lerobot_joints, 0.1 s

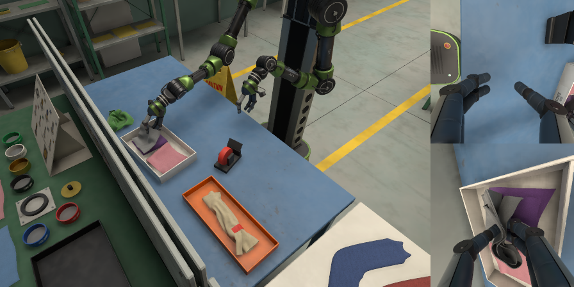R joints -14 38 54 -28 -23 -150, 847 -66 69, 53 3 -85, -85 -4 -53, 0, tips 0 -10 146, 12 4 148, -12 5 147. L joints -26 -17 139 -27 -70 -153, 429 129 107, 30 2 -95, 95 6 30, 40, tips 0 29 145, 12 -28 147, -12 -28 146. Torso joints 578. Base. Camera 1140 888 944, -40 -57 -72, -80 60 -3
{"right_j1.pos": -14.0, "right_j2.pos": 38.1, "right_j3.pos": 53.8, "right_j4.pos": -28.4, "right_j5.pos": -22.7, "right_j6.pos": -150.1, "right_grip.pos": 0, "right_thumb_x.pos": 0.0, "right_thumb_y.pos": -10.2, "right_thumb_z.pos": 146.1, "right_index_x.pos": 11.5, "right_index_y.pos": 4.2, "right_index_z.pos": 147.5, "right_middle_x.pos": -11.5, "right_middle_y.pos": 4.7, "right_middle_z.pos": 146.9, "left_j1.pos": -25.7, "left_j2.pos": -17.5, "left_j3.pos": 139.2, "left_j4.pos": -26.6, "left_j5.pos": -69.8, "left_j6.pos": -153.5, "left_grip.pos": 32, "left_thumb_x.pos": 0.0, "left_thumb_y.pos": 29.4, "left_thumb_z.pos": 145.3, "left_index_x.pos": 11.5, "left_index_y.pos": -28.2, "left_index_z.pos": 147.1, "left_middle_x.pos": -11.5, "left_middle_y.pos": -27.8, "left_middle_z.pos": 146.3, "t1.pos": 577.9, "forward.pos": 0.0, "left.pos": 0.0, "turn_left.pos": 0.0}

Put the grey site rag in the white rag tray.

{"right_j1.pos": -14.0, "right_j2.pos": 37.3, "right_j3.pos": 54.9, "right_j4.pos": -25.4, "right_j5.pos": -24.9, "right_j6.pos": -152.8, "right_grip.pos": 0, "right_thumb_x.pos": 0.0, "right_thumb_y.pos": 9.9, "right_thumb_z.pos": 136.1, "right_index_x.pos": 11.5, "right_index_y.pos": -11.8, "right_index_z.pos": 139.9, "right_middle_x.pos": -11.5, "right_middle_y.pos": -8.8, "right_middle_z.pos": 140.2, "left_j1.pos": -25.7, "left_j2.pos": -17.5, "left_j3.pos": 139.1, "left_j4.pos": -26.6, "left_j5.pos": -69.8, "left_j6.pos": -153.5, "left_grip.pos": 32, "left_thumb_x.pos": 0.0, "left_thumb_y.pos": 28.5, "left_thumb_z.pos": 144.5, "left_index_x.pos": 11.5, "left_index_y.pos": -27.9, "left_index_z.pos": 147.0, "left_middle_x.pos": -11.5, "left_middle_y.pos": -28.2, "left_middle_z.pos": 146.7, "t1.pos": 577.9, "forward.pos": 0.1, "left.pos": 0.0, "turn_left.pos": 0.0}
